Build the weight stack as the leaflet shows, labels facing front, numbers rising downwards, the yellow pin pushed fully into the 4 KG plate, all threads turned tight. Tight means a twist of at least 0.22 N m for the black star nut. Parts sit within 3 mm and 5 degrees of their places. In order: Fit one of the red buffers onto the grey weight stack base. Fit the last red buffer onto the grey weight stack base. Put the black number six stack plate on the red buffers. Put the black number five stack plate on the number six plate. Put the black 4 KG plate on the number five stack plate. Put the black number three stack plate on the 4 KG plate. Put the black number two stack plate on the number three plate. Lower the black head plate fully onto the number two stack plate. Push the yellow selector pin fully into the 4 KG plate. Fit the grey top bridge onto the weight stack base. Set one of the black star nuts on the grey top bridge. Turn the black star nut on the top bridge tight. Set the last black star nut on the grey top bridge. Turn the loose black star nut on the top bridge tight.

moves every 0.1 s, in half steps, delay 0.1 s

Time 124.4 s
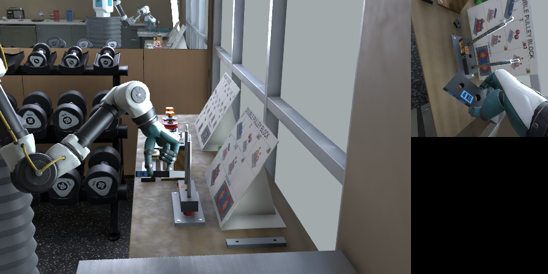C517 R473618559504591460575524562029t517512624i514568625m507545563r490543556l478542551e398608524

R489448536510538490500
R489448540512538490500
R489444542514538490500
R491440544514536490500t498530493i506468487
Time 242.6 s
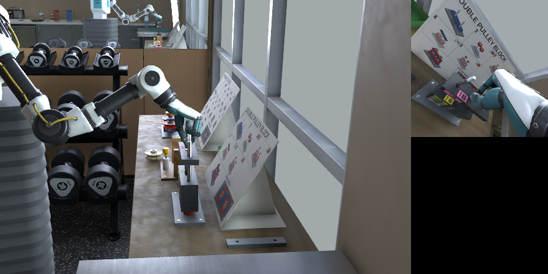C517 R491610591507598483598496518000t518542624i517547623m507545563r490543556l478542551e393596582

R502460504500492496500
R502458506500492496500
R502456504500490496500
R502456506500490496500
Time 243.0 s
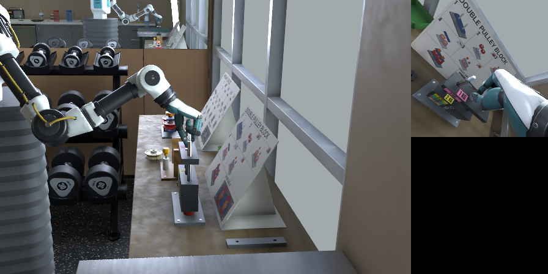C517 R491609591507598483597497523000t519542624i517548623m507545563r490543556l478542551e393596580

R502454504502490496500
R502454506502492496500
R502452504500492496500
R502450506500492494500
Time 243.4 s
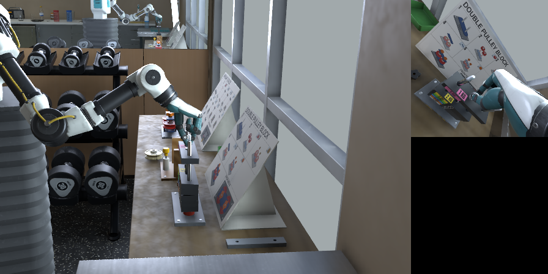C517 R491608591508598484596497528000t520541624i517549624m507545563r490543556l478542551e393594578

R502452506500492494500
hold
hold
hold
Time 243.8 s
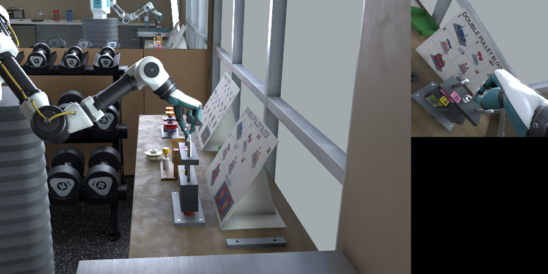C517 R492601592512598484595494532000t521541624i518546623m507545563r490543556l478542551e395593577

hold
hold
hold
hold
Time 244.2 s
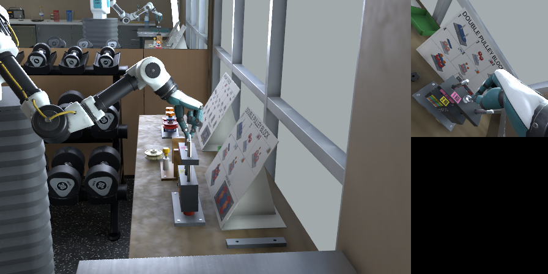C517 R492602592511598484595495532000t522541624i517547623m507545563r490543556l478542551e395592577

hold
Rt496523489i503484492m500501497r500501498l500501498
Rt495514494i501493497
Rt494505497i499502500r500501498
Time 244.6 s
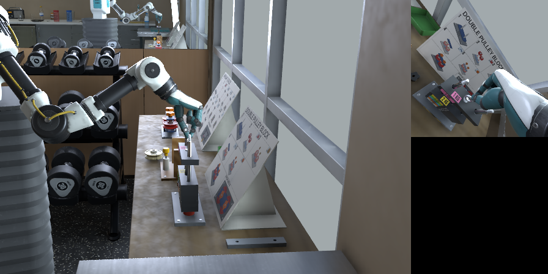C517 R492602592511598484595495532000t522541624i517548624m507546561r490543555l478542550e395592577

Rt494502498i499504501m500499501r500500501l501500501
R498498500m500499504r500499503l501499503
Rt497502499m500498505r500498504l501498504
Rm500499505r500499504
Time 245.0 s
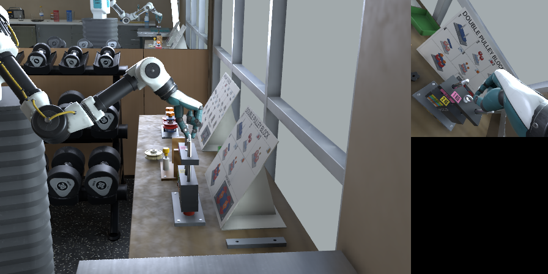C517 R492603592511598484595495532000t517541623i516553625m507545563r490543556l478542551e395592577

Rt499498501i500500501m500499510r500498509l501497508
hold
Rt499500501i500498500l500499505
R498496502500504502500t499487500i498515500
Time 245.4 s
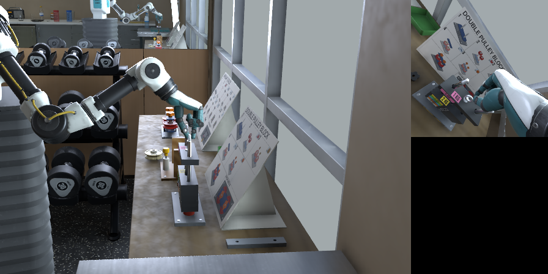C517 R492603592511598484595495532000t516539624i516554626m507543573r490540565l479539559e395592577

R496496502500510502500t499480500i498521500
R496498502500514504500
R496498502500516504500t500490500i500509499
R496498502500518504500t500497500
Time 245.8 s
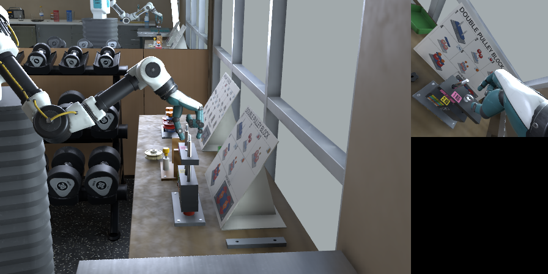C517 R492603591508598484597497526022t515521624i514573626m507544574r490540566l478539560e395593579

R496498502500518502500
R496498502500516504500
R496498502500516504500
R496496502500514504500
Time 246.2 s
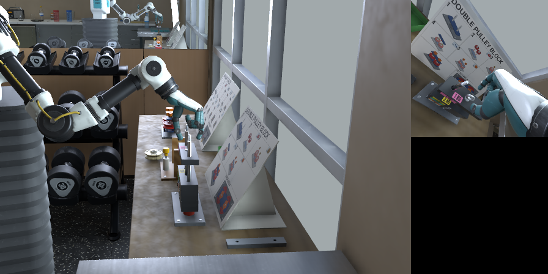C517 R491603591503599483599499515024t515519624i515574626m507544574r490540566l478539560e397593583

Rt500501500
hold
hold
R498500500
R498506500
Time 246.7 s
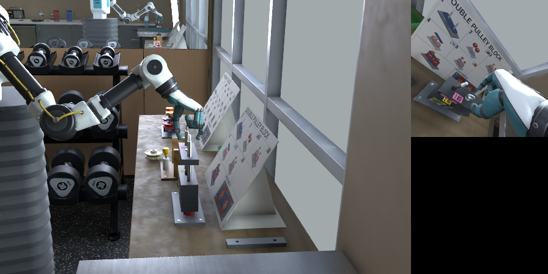C517 R491603592501599483600501510023t515520624i515574626m507544574r490540566l478539560e398593585

R498512500
R496514502
R496514502
R496514502
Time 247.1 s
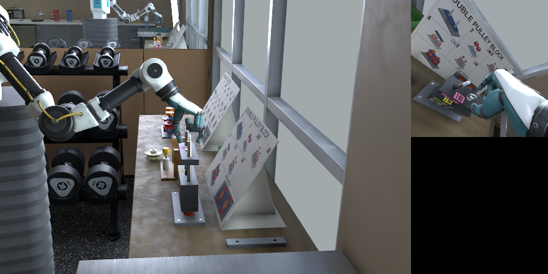C517 R491606591501599483599501510023t515520624i515574626m507544574r490540566l478539560e397594585

R498512502
R498514502
R498510502
hold
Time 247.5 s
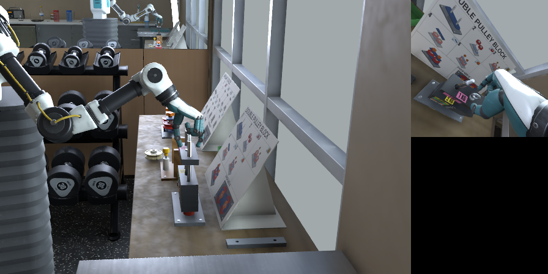C517 R491610591501599483599501510023t515520624i515574626m507544574r490540566l478539560e396595585

hold
hold
Rt500505500i500494500
hold
Ri500494500
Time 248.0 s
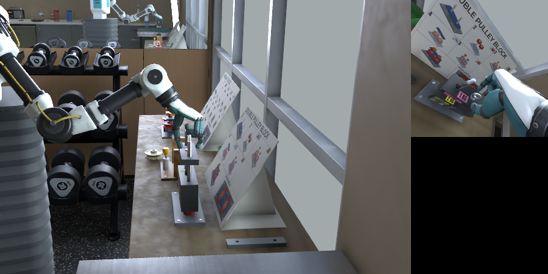C517 R491610592501599483599501510020t515523624i515571626m507544574r490540566l478539560e395596586

Rt500504500i500494500
Ri500494500
Rt500504500i501494500
Rt500504500i501493500
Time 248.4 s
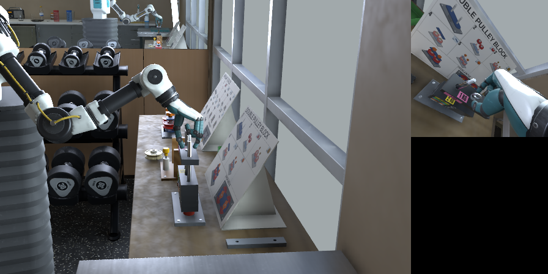C517 R491610592501599483599501510011t515527624i515564626m507544574r490540566l478539560e395596586

Rt500504500i501494500
Rt500504500i501494500
Rt500504500i501494500
Rt499504500i500494499
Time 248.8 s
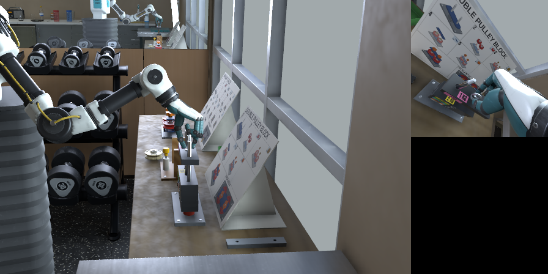C517 R491610592501599483599501510003t515532624i516556626m507544574r490540566l478539560e395596586

Rt499504500i500495499
Rt500505500
Rt500505500
Rt500505500
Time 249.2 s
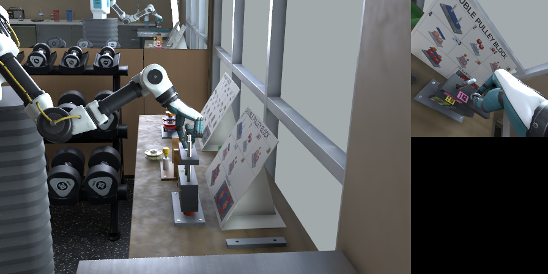C517 R491610592501599483599500510000t515537624i517551625m507544574r490540566l478539560e395596586

Rt500501500
Rt501509497i502491497m500500499r500500499l500500499
Rt502514494i503486494m500500497r500500497l501500497
Rt501513495
Rt500513495i501487494m500500497r500500497l501501497
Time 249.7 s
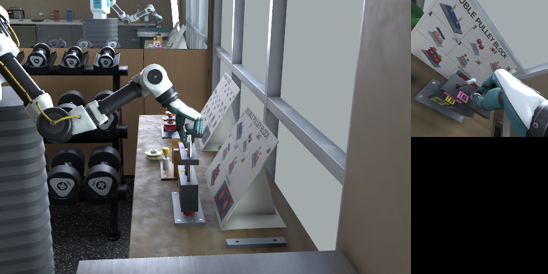C517 R491610591501599483599501510000t517541624i519549625m507544572r490540564l479539558e395596586

Rt499516494i500485493m500500497r500500497l501501497
Rt501519492i502482491m500500497
Rt501513495i502488495m500500497r500500497l500500498
Rm500500497l500500498
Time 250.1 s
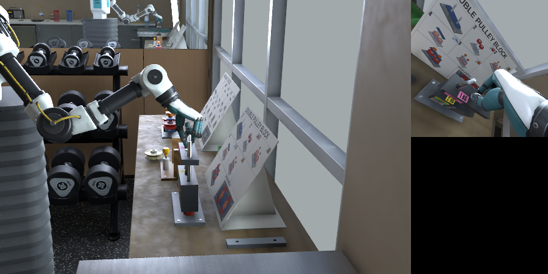C517 R491610592501599483600501510000t515541624i517549625m507544568r490540561l479540554e395596586

Rm500500497r500501497l500500498
Rm500500497l500501498
Rm500500497
Rm500501498r499501498
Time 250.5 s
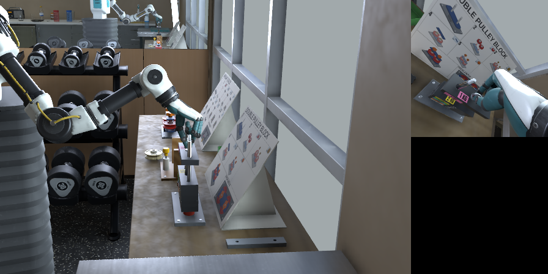C517 R491610592501599483599501510000t515541624i517549625m507544564r490541557l479540552e395596586

R498492500l500501499
R498488500r499501499
R498484502r500501499
R498478502t501515494i503485493
R496474502t501518492i503482491
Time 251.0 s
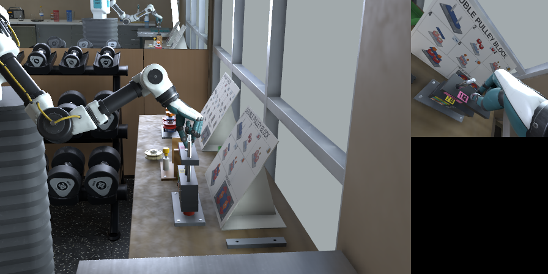C517 R491610591501599483599501510000t516541624i517549625m507545563r490542556l478542551e395595585

R496470502t501521491i504479490
Rt502524489i505476488
Rt502527487i505473485
Rt502529486i505471484
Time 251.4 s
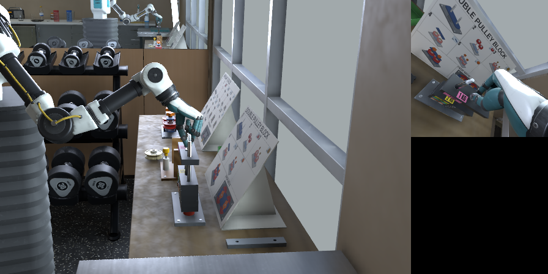C517 R491609591500599483599501510000t517540624i517549625m507545563r490543556l478542551e395595585

Ri506472484
hold
R498476504
hold
hold
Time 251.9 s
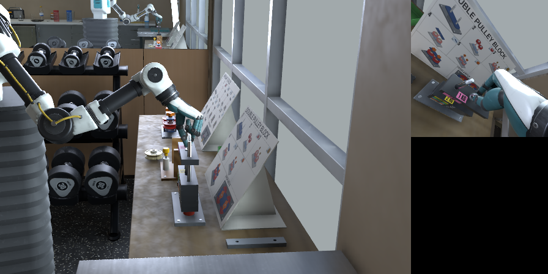C517 R491609591501599483599501510000t517540624i517548625m507545563r490543556l478542551e395595585

hold
R496472504
R496468504
R496464502
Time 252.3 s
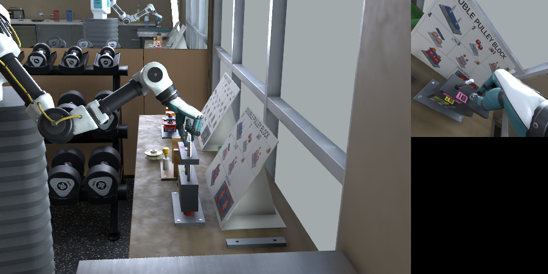C517 R491608591501599483599501510000t517539624i517548625m507545563r490543556l478542551e395595585

R498462502
R498464504
hold
R496456506
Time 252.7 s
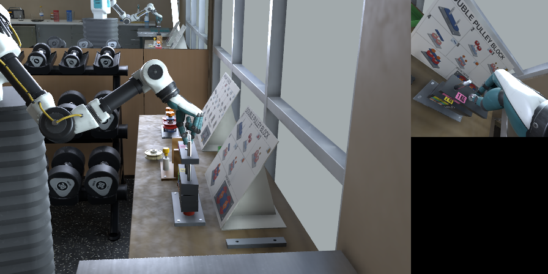C517 R491607591501599483599501510000t517537625i517550625m507545563r490543556l478542551e396595585

hold
hold
R494526502t506528486
hold
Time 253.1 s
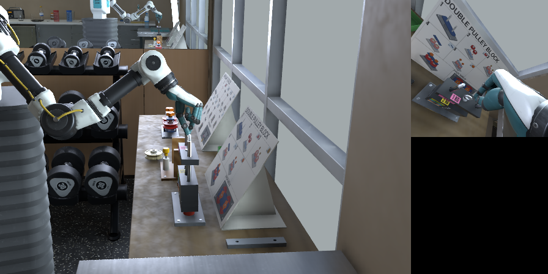C517 R491600592503598483599499510000t511542623i518546624m507545563r490543556l478542551e398593585

hold
Rt509517491i503487492
hold
hold
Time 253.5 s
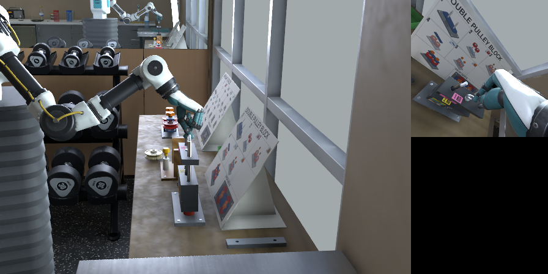C517 R492604591501599483599500510000t509552619i519536619m507545563r490543556l478542551e398593585

R494498504t506504501i500500499m500501498r500501498l500501499
R494498504t505498504i500505501m500501497l500501498
Rt505493506i499511503m500501498l500501499
Rt505495504i500509503m500499502r500500502l501499502
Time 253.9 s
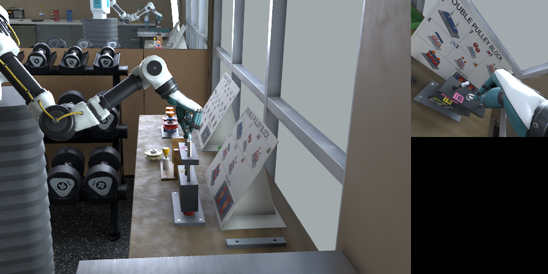C517 R491604592501599483599500510000t508549622i519539620m507546561r490543554l478543549e397594585

Rm500498504r500499504l501498504
Rt505497501i500508503m500497506r500498505l501498505
Ri501508503m500497507r500498505l501499504
Rr500499504l500499503
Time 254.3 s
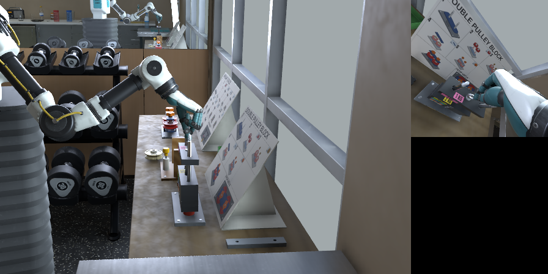C517 R491604592501599483599500510000t508548623i519541620m507545564r490542559l479540554e397594585

Rt504497501i501506502
Ri502505502r499500500
R496496500500500496500t503492502r499500500
R496496500500500494500t501482503i500519505m500499504r500500502l501500502
R496496500500500492500t501477503i499529504m500499504r501499503l501499503
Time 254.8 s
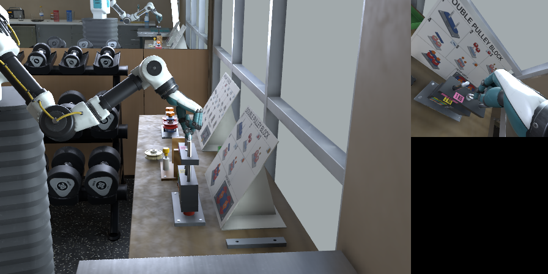C517 R491604592502599483599500510000t509548623i521542620m507544568r490541561l478540556e397594585

R496494500500500490500t501477502i498526502m500500505r501499503
R496496502500498490500t502485500i498515500r500500502l500500502
R496496502500498490500i498506501r500500502
Rt502497499
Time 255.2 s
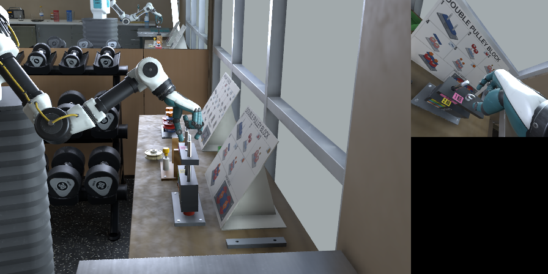C517 R491604591508598483599494510020t511523626i519572624m507543574r490540565l479539559e394595583

Rt502499500i498500501
hold
Rt501500500i498500500
Rt501501499i499500500
hold
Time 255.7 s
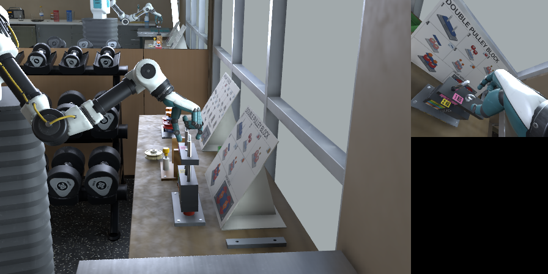C517 R491604592510598484599491511023t514520625i516574625m507543574r490540566l479539560e393596582

R498502500i499500500
R498510500t501500500
R498516500i499499500
R498518502
R496518502
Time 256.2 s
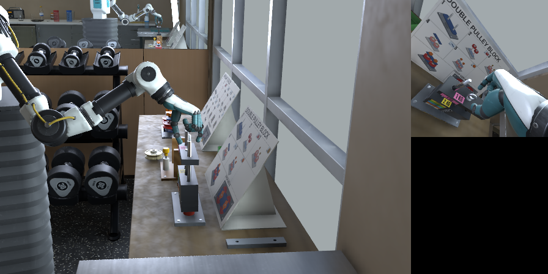C517 R491606591510598484599491511023t515520625i515574625m507543574r490540566l479539560e392596582

R496518502
R498512502
R498504502
R498498502
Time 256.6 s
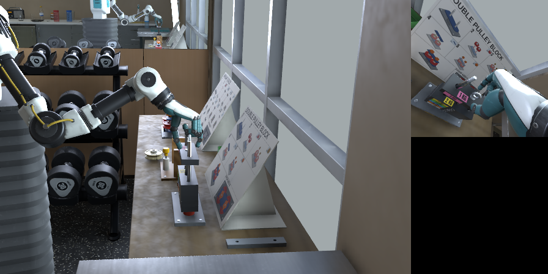C517 R491610591510598484599492511023t515520625i515573625m507543574r490540566l479539560e391598582

Rt500503500i500499500
Rt500506500i500496500
hold
Rt500505500i500496500
Rt500505500i500496500
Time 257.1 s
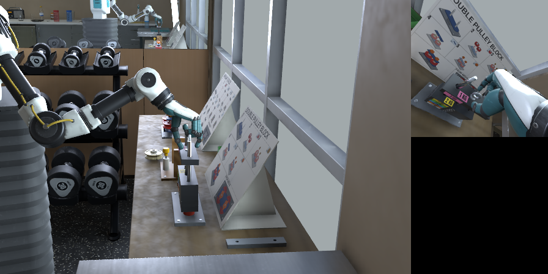C517 R491610591510598484599492511017t515525625i515570625m507543574r490540566l479539560e391598582

Rt500505500i500496500
Rt500505500i500496500
Rt500504500i500496500
Rt500505500i500496500
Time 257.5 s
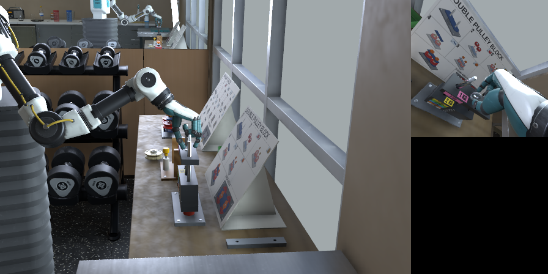C517 R491610591510598484599491511009t515531625i515566625m507543574r490540566l479539560e391598582

Rt500505500i500496500
Rt500505500i500496500
Rt500505500i500496500
Rt500505500i501495500
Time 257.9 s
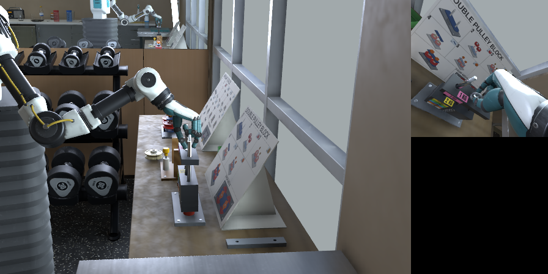C517 R491610591510598484599491511001t515537625i515561625m507543574r490540566l479539560e391598582

Rt500500499i501495500
Rt500500499i501495500
Ri500495500
Ri500495500
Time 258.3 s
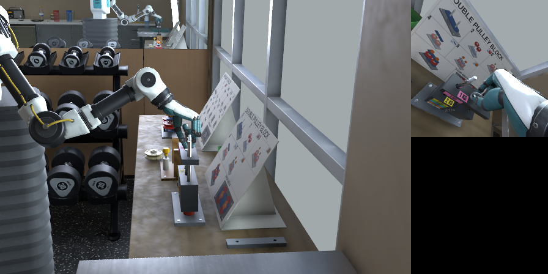C517 R491610591510598484599491511000t515538624i516555626m507543574r490540566l479539560e391598582

Rt500505499i500496498m500500499
Rt501514495i502488494m500500497r500500498l500500498
Rt502521492i504482491r500500497l501500497
Rt501514494i502488494m500500497
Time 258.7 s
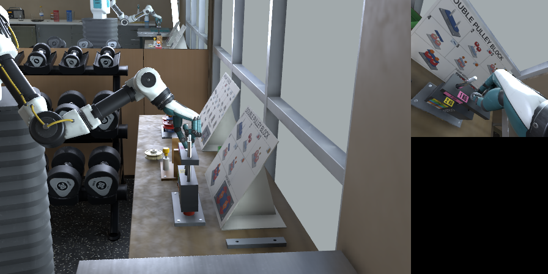C517 R491610591510598484599492511000t516541624i517550624m507544573r490540566l479539559e391598582

Rt500510496i501492496m500500497r500500497l501501497
Rm500500497r500500497
Ri502491496m500500497l500500498
Rm500500497r500500497l500500498
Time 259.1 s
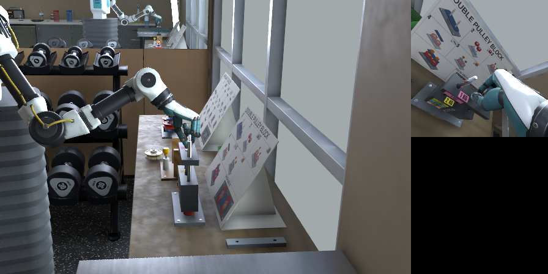C517 R491610591510598484599492511000t516543623i517550624m507544569r491540562l479540555e391598582

Rt499498501i499503501m500500506r499500505l500499505
Rt500503499i500498499m500500505r499501504l500499504
Rt500509497i501492497m500500501r499501501l500500501
Rt501512495i502489495m500500497r500500497
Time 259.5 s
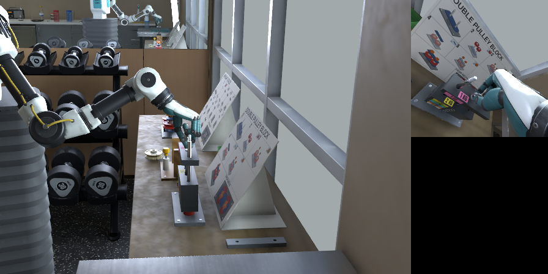C517 R491610591510598484599491511000t516541624i517552624m507543572r490540564l479539558e391598582

Rt501511496i502490496m500500497r500500497l501500497
R500496500m500500497r500500497l501501498
R502494500m500500497l501501498
Rm500500497r500501497l500500498
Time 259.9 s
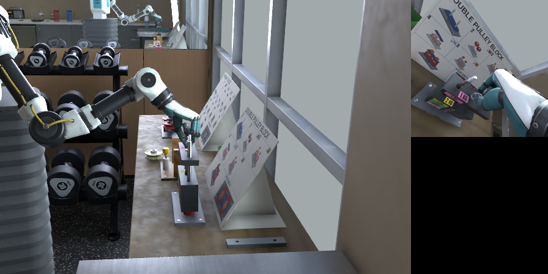C517 R491610591510598484599492511000t516542623i518550624m507544568r490540560l479540555e391598582

Rt501514494i502489495m500500497l500500498
Rt501517493i502487494m500500497r500501497l500500498
Rt501520491i502484492m500501498l500501498
Rt501523488i502480489m500501498r500501498
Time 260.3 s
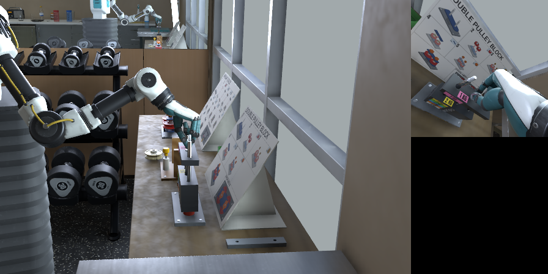C517 R491610591510598484599492511000t517543623i520549623m507544564r490541557l479540552e391598582

R498492502t501526487i502478488m500501499r500501499l500501499
R496490500t502525487r500502499
R496486498
R496484500i504478487
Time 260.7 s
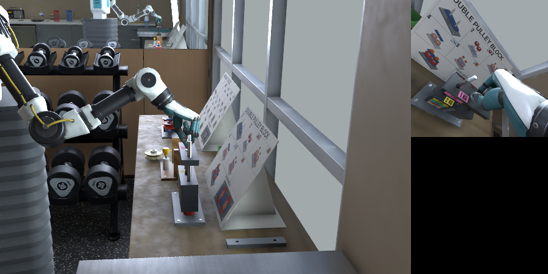C517 R491610591510598484599492511000t517544623i518549624m507545563r490543556l478541551e391598582

R496482500
R496480500
hold
hold
